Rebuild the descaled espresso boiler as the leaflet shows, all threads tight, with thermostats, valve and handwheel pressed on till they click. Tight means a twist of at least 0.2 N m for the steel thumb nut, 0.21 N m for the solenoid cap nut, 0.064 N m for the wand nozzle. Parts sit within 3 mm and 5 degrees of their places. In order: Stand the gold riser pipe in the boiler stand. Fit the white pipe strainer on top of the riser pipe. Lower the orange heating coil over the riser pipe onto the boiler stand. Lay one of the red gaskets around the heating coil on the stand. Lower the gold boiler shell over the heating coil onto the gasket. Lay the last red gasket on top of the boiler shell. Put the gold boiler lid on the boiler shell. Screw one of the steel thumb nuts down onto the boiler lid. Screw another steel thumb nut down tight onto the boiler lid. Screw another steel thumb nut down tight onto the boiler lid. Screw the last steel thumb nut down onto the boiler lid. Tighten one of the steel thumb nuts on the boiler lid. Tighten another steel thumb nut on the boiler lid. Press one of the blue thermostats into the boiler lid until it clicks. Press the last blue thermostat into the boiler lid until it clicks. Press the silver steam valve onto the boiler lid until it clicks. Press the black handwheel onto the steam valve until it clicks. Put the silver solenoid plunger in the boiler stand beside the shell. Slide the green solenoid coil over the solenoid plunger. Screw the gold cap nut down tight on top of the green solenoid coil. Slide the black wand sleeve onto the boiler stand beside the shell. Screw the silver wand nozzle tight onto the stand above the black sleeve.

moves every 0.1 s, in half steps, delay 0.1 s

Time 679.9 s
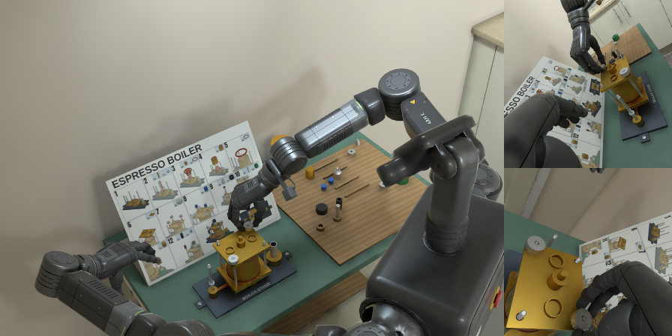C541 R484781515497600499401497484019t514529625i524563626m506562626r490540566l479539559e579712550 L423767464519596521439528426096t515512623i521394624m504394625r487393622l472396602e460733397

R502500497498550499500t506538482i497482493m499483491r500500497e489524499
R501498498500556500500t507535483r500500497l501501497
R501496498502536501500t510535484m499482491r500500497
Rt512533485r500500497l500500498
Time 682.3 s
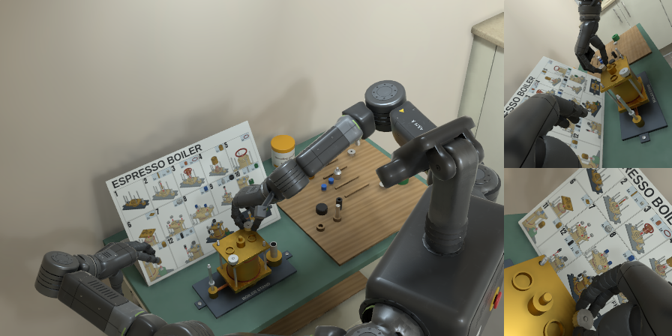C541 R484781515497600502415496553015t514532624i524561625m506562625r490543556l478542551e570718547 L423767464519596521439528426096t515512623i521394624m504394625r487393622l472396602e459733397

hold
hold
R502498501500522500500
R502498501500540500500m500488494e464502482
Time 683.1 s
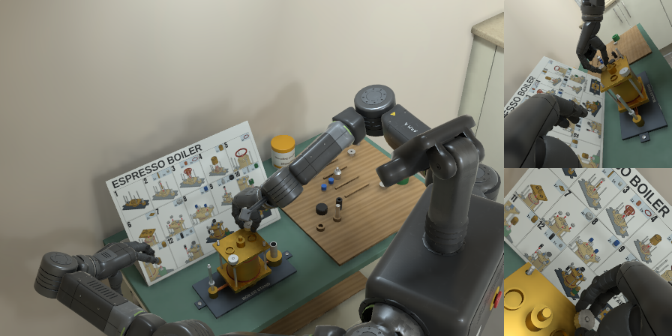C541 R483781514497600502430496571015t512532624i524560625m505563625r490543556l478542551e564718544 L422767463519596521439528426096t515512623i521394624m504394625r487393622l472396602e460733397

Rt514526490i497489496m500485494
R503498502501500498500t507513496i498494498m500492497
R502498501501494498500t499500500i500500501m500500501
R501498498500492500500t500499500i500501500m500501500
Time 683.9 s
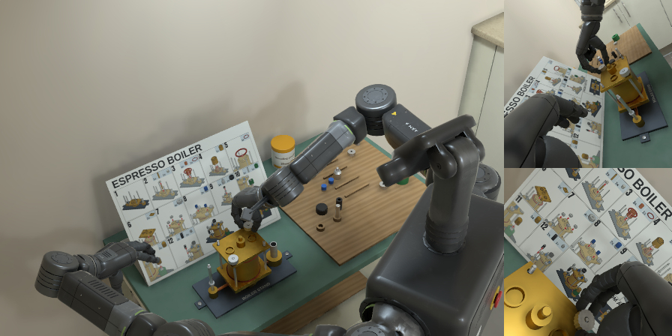C541 R483781514497600502427496568020t511529624i525563625m505565626r490543556l478542551e565718544 L423767464519596521439528426096t515512623i521394624m504394625r487393622l472396602e460733397

Rt503495500i499506500m501504500r500499504
Rt503497500i499504500m501501499r500498507l501498506
Ri499500501m501499500l500499503
R503498499500498500500t501501500i500499500r500501503l500500503
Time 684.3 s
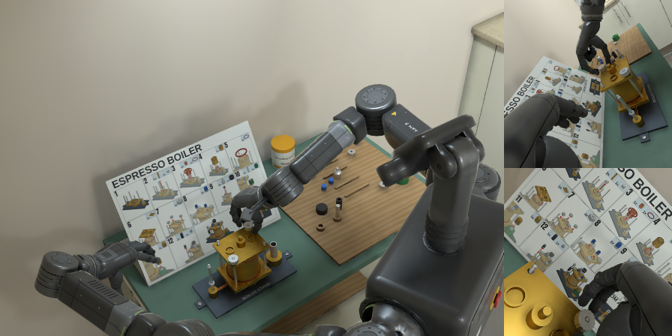C541 R483781514497600502427496568030t514524624i524569625m506569625r490541560l478540555e565718544 L423767464519596521439528426096t515512623i521394624m504394625r487393622l472396602e460733397

R503498499500496500500i500499500r500500502l500500502
R502498501500484500500r500500502
R502498501500468500500r500499503
R502498504500444500500r500499501l501500501e545492519
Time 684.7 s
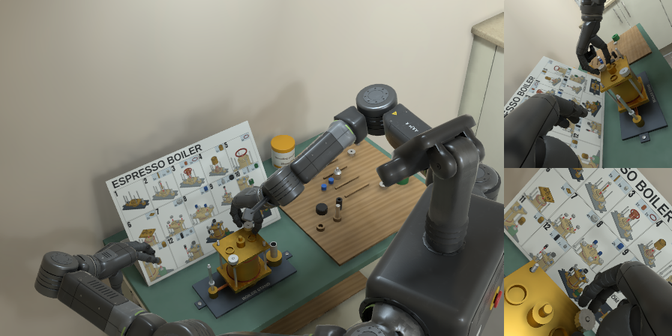C541 R483782514497600502424497565029t515525624i524568625m506568625r490541564l478540558e566718545 L422767464519596521439528426096t515512623i521394624m504394625r487393622l472396602e460733397

R504498505500424500500r500499501
R504498505500416500500t500500501
R502498504499414502500l500499501e539478513
R501496503499424502500e524468507
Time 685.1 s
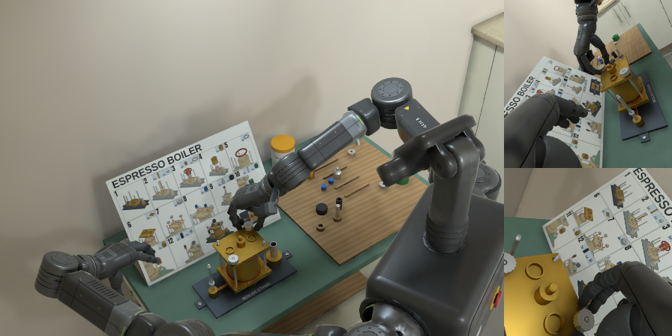C541 R484782515498600501403498522029t515525624i524568625m506568625r490540566l479540559e576716549 L423767464519596521439528426096t515512623i521394624m504394625r487393622l472396602e460733397

R501496503499432502500
R499496502499442502500
R501498503499462502500
hold
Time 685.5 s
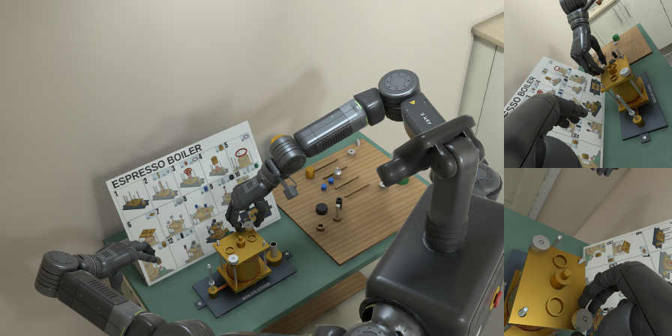C541 R484782515497600499404497474028t515525625i524568625m506568625r490540566l479539560e579712550 L423767464519596521439528426096t515512623i521394624m504394625r487393622l472396602e460733397

hold
hold
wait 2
Rt500506500i500495500m500495500
R502498497
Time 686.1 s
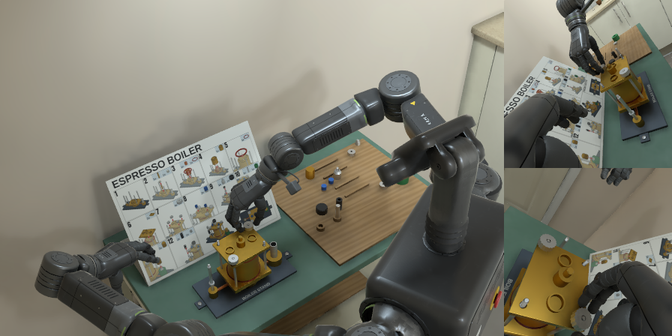C541 R484781516497600498406496467028t515525625i524568625m506568625r490540566l479539560e579713550 L423767464519596521439528426096t515512623i521394624m504394625r487393622l472396602e460733397

R502498497500502500500t500506500i500495500m500494500
R502498497500504500500t500501500i500499500m500495500
R501498498500508500500t502519494i499492498m500493497r500501499l500501499
R504498498500516500500t504534485i498484494m499486493r500500497l501500497
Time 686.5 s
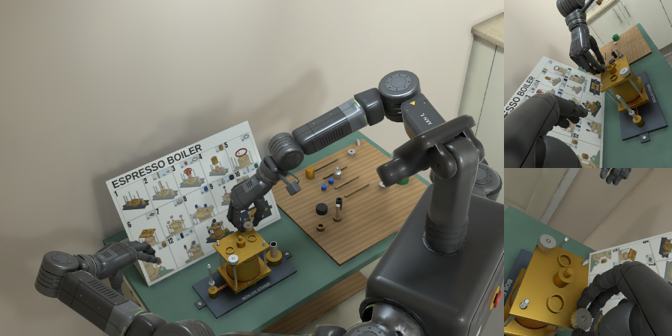C541 R484781516497600498405496468020t514529625i524565626m506562626r490540566l479539560e579713550 L423767464519596521439528426096t515512623i521394624m504394625r487393622l472396602e460733397

R504500498501534498500i498484494m499487493l501500497e502504501
R502498497501552498500t505529487m499488494r500500497l501500497e497526501
R499496497502548501500t506525489i497487495m500489494r500500497l501500497
R500496500501526503500t508523491i497488496m500490495r500500497
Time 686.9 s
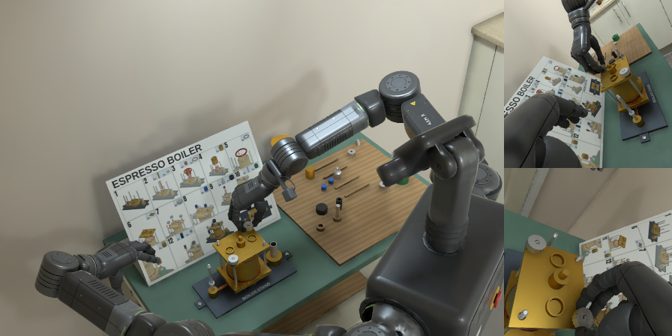C541 R484782515498600500401498490014t511533624i525563625m506562625r491540563l479539557e579714550 L423767464519596521439528426096t515512623i521394624m504394625r487393622l472396602e460733397

Rt509522492i497489497r500500497l500500498
Rt510526490i497488496m499489495r500500497l500500498
Rt510529488i497486495m499487494
R501496498500504500500t511531486i497485494r499501498l500501498
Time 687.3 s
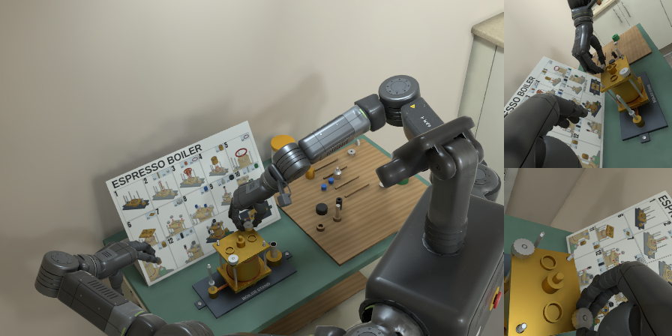C541 R484782515496600500400496501015t511533624i524563625m506562625r491540559l479539554e579716550 L423767464519596521439528426096t515512623i521394624m504394625r487393622l472396602e459733397

R501496498500520500500t511530487
R501496498500530500500
R501496498500522500500t512530487r500501499l500501499
R500496500500510500500
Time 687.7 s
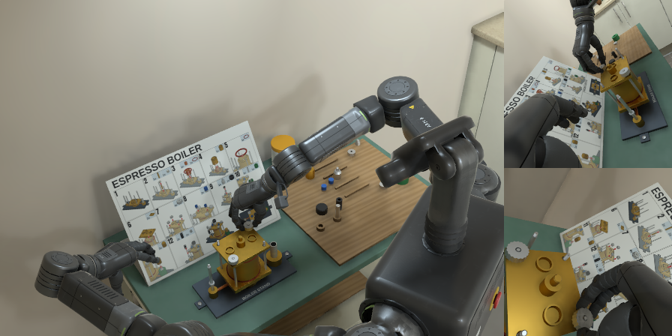C541 R484782515497600500401497512014t510533623i524562625m506561625r490541557l479540552e578717550 L423767464519596521439528426096t515512623i521394624m504394625r487393622l472396602e459733397

Rt515529487i497487495r500501499l500501499
hold
hold
R501496498500510500500t515529487r500502499
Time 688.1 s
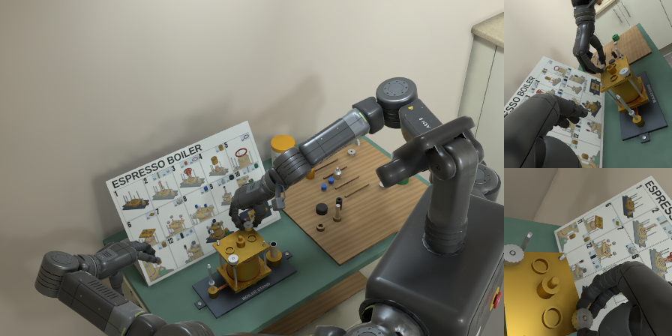C541 R484782515497600500401497516014t510533623i524562625m506561624r490541556l478541551e577717550 L423767464519596521439528426096t515512623i521394624m504394625r487393622l472396602e459733397

R501496498500526500500
R502496497500528500500
hold
Rt515529487i497484494m500491496
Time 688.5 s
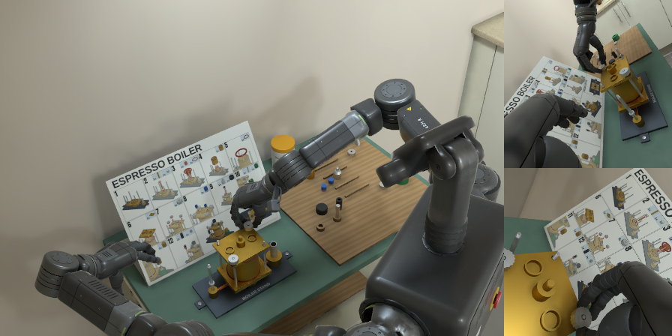C541 R484782516497600501404497528013t511534623i524563625m506559624r490543556l478541551e576718549 L423767464519596521439528426096t515512623i521394624m504394625r487393622l472396602e459733397

R500496496500502500500
hold
hold
R499496493500516500500
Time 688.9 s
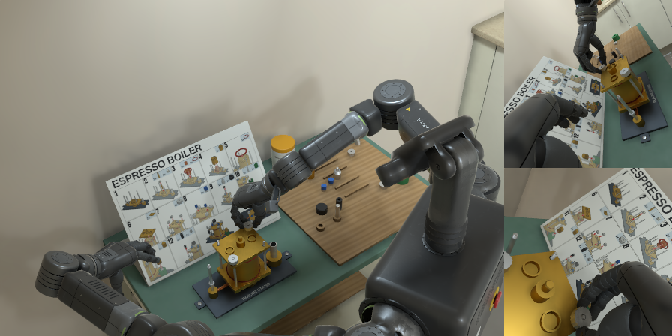C541 R484782516497600501405497530013t512534623i524563625m506559624r490543556l478541551e576718549 L423767464519596521439528426096t515512623i521394624m504394625r487393622l472396602e459733397

R499496493500530500500t516528487m500492496
R499496493500526500500
hold
hold
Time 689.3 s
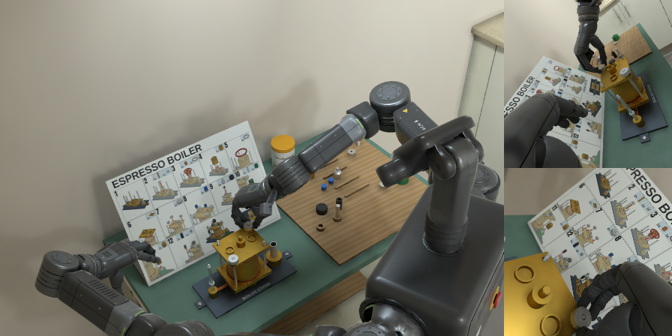C541 R484782516497600501410497543013t512534623i524563625m506559624r490543556l478541551e573719548 L423767464519596521439528426096t515512623i521394624m504394625r487393622l472396602e459733397

hold
R499496493500524500500
R499496493500544500500
R499496493500538500500t517528488i497483494m499493497
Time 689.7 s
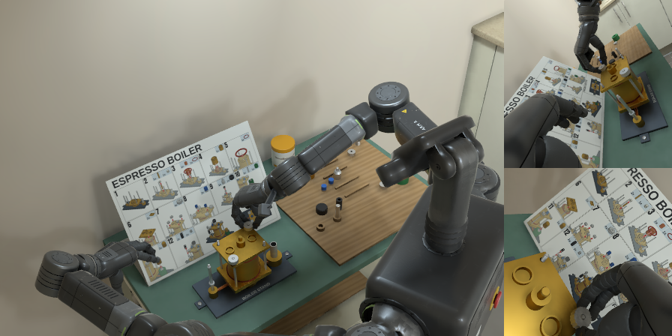C541 R484782516497600501413497548013t512534623i524563625m506558623r490543556l478541551e572720548 L423767464519596521439528426096t515512623i521394624m504394625r487393622l472396602e459733397

hold
hold
hold
R497496494500524500500t516527488m500496498
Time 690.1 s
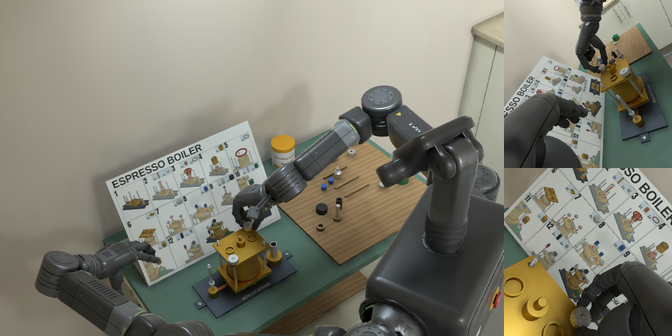C541 R485782516498600502422497562012t513534623i524564625m505557623r490543556l478541551e568721546 L423767464519596521439528426096t515512623i521394624m504394625r487393622l472396602e459733397

R497496494500544500500
R497496494500538500500t516526489m501497499
Rt516525489
hold
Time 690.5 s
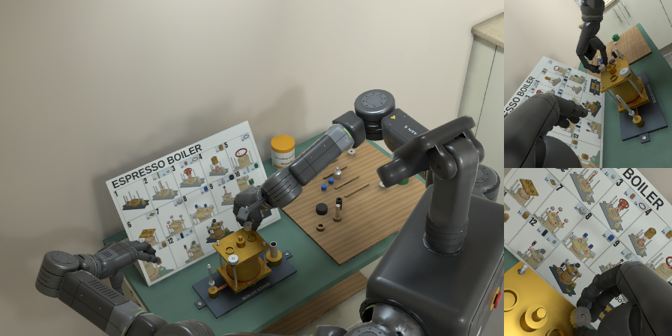C541 R485782515498600503435497576012t512534623i524564625m505558623r490543556l478541551e563722544 L423767464519596521439528426096t515512623i521394624m504394625r487393622l472396602e459733397

hold
Rt515524490i497483494
R497496494500504500500
R497496494500512500500t514524490m500498499
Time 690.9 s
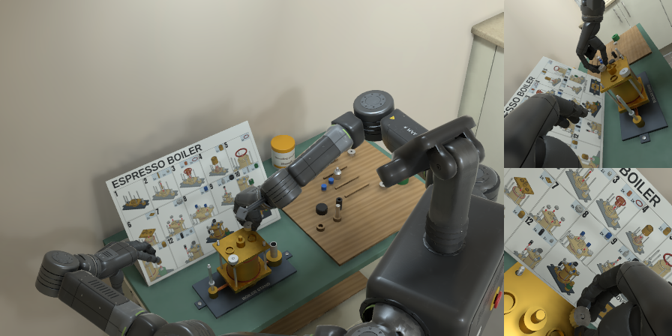C541 R485782516498600503437497577012t513533624i524564625m506557623r490543556l478541551e563722544 L423767464519596521439528426096t515512623i521394624m504394625r487393622l472396602e459733397

R497496494499518502500e481496489
Rt514523491
R496496495m500498499
hold
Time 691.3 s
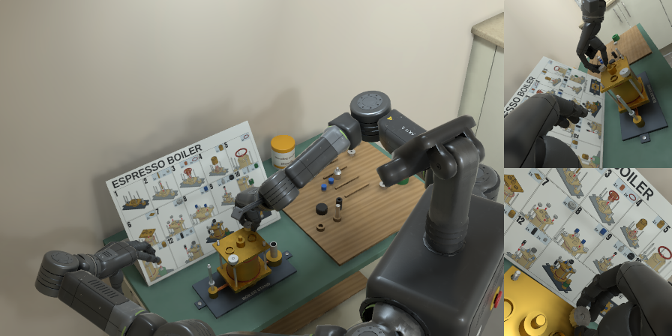C541 R485782515498600503443497582013t513533624i524564625m506558623r490543556l478541551e561721543 L423767464519596521439528426096t515512623i521394624m504394625r487393622l472396602e460733397

hold
R498496496500496500500t510517494i497488496m500499499
R502496497500490500500t503505499i499497499m500499500
Rt500499500i500501500m500501500
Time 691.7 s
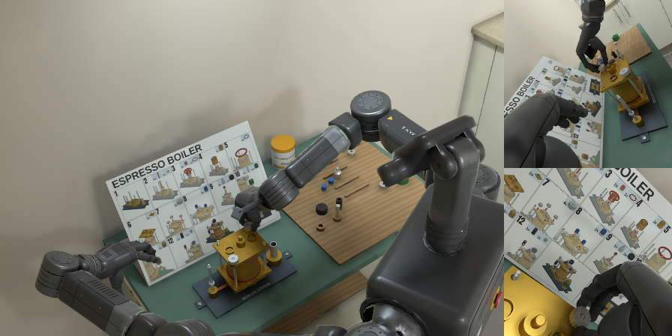C541 R485782516498600503442497581013t513533624i524564625m506557623r490543556l478541551e561721543 L423767464519596521439528426096t515512623i521394624m504394625r487393622l472396602e460733397

Rt500499500i500501500m500502500
Rt501498500i500501500m500503500
Rt501498500i500502500m500503500
R501498498t501493500i500506500m500508501r500499502l500499501
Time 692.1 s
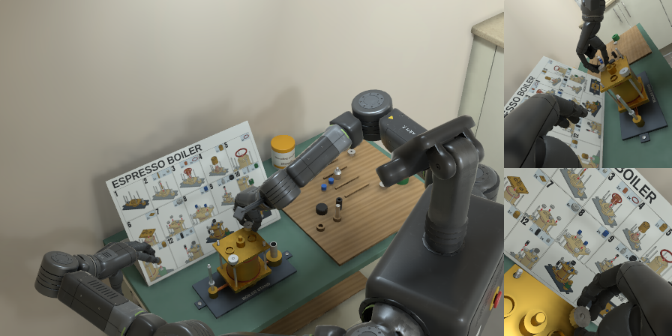C541 R485781515498600502440497580018t513531624i524567626m506560623r490543556l478541551e562721543 L423767464519596521439528426096t515512623i521394624m504394625r487393622l472396602e460733397

Rt501494500m501510501r500498504l500499503
Ri500503500m501510502r500497505l501498506
Rt501499500i499498500m501503501r500499506
R503498499500498500500i499497500m500499501
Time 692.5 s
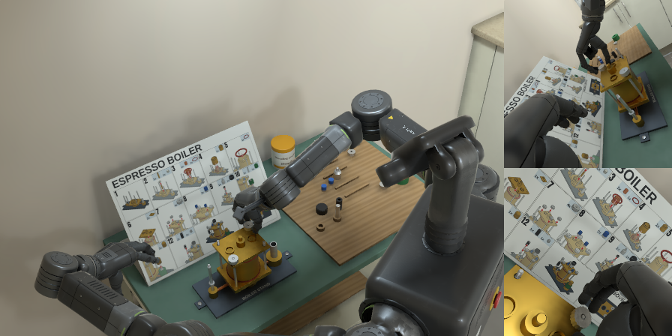C541 R485781515498600502440497580031t514525624i524572626m506570625r490541560l479539555e562721543 L422767464519596521439528426096t515512623i521394624m504394625r487393622l472396602e460733397

R503498499500494500500r500500503l500500502
R503498499500482500500r500500502l500500502
R502498501500464500500r500500502
R500498500500430500500r500500502l500500502e557490525
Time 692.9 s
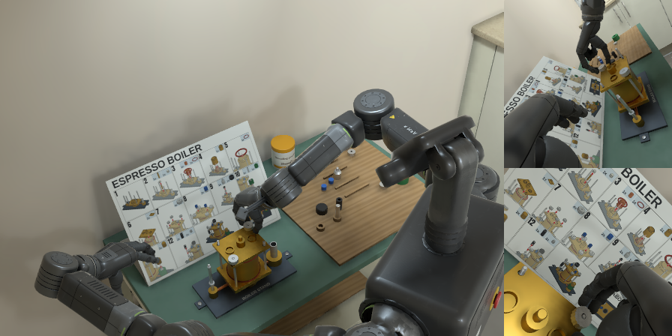C541 R485781515498600502433497574029t514525624i523569626m506568626r490541564l479539558e563721544 L422767464519596521439528426096t515512623i521394624m504394625r487393622l472396602e460733397

R500498500500402500500
R500498500499398502500e567480524
R500498500499408502500e547472515
R500498500499416502500
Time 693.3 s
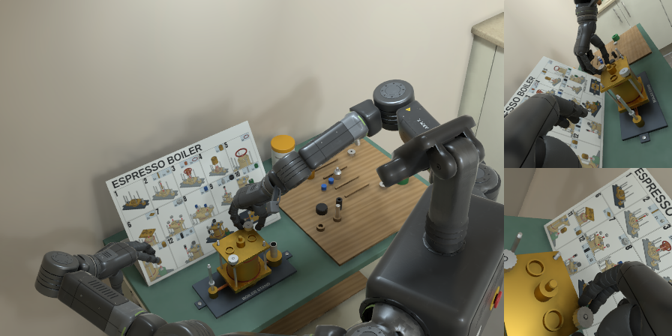C541 R484782515498600501402497520029t514525624i523569626m506568626r490541566l478539560e576718549 L423767464519596521439528426096t515512623i521394624m504394625r487393622l472396602e460733397

R498496499499426502500
R499498502499432502500
R499496502499436502500
R500498500499450502500
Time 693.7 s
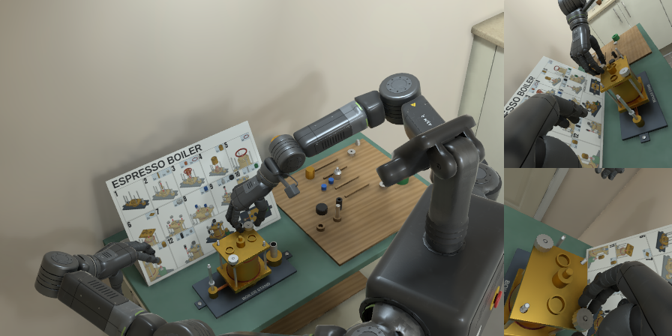C541 R484782515497600499405497469029t514525624i523569626m506568626r490541566l478539560e579715550 L423767464519596521439528426096t515512623i521394624m504394625r487393622l472396602e460733397

R501496498500472500500
R502498497
hold
hold
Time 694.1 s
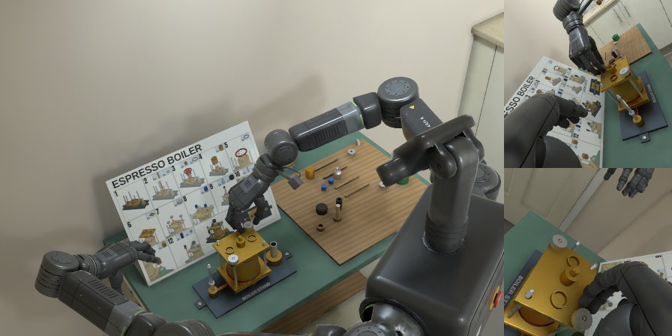C541 R484781515497600498412497453029t514525624i523569626m506568626r490541566l478539560e578717550 L423767464519596521439528426096t515512623i521394624m504394625r487393622l472396602e460733397

hold
Rt501504501i500495500m500494500
R503498499500502500500t501509501
Rt500504500i500494500m500494500
R503496499499504502500t500503500i500494500m500495500
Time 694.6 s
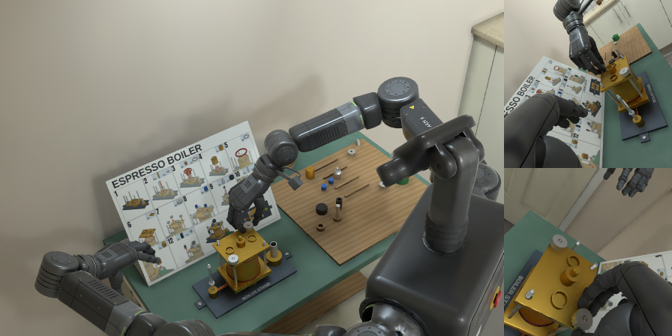C541 R484782515498600498412497453020t515529625i523565626m506564626r490541566l478539560e578717550 L423767464519596521439528426096t515512623i521394624m504394625r487393622l472396602e460733397

R501496498499508502500t501510497i500495499m500494498
R503498499502516501500t503528490i498488496m499487494r500500497l500500498
R503498499503534499500t505540480i497482492m499481489l501500497e498472499
R504498498501550498500t504535483i497484493m499484491e500484500
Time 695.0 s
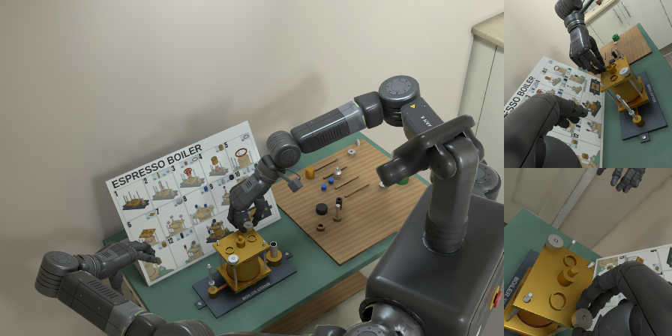C541 R484782515497600499408497461016t515532624i524562626m506561626r490541564l478539559e579716550 L423767464519596521439528426096t515512623i521394624m504394625r487393622l472396602e460733397

R501496498500546500500t505533485i497483493m499483492r500500497l501501497
R500496500499528502500t507531486i497484494m499483492
Rt510530487r500500497l500500498
Rt510529488i497487495m500484493r500500497l500500498
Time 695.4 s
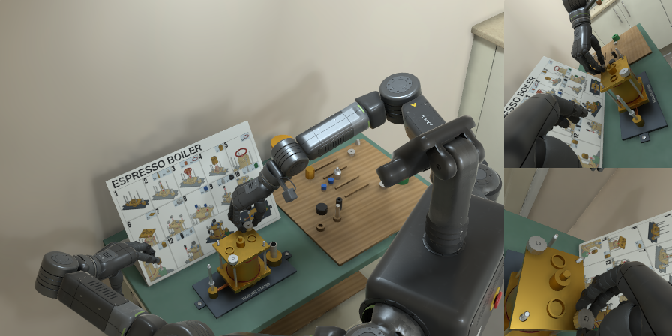C541 R484782515496600499401496486014t510533624i525561625m506562625r491541561l479540555e579715550 L423767464519596521439528426096t515512623i521394624m504394625r487393622l472396602e460733397

Rt510527490i497488496m499485494l500500498
R500496500500502500500t510524491i497489496m499486494r499501497l500501498
R500496500500516500500t510523492m498487494l500501498
R502496501500530500500t510522493i497490497
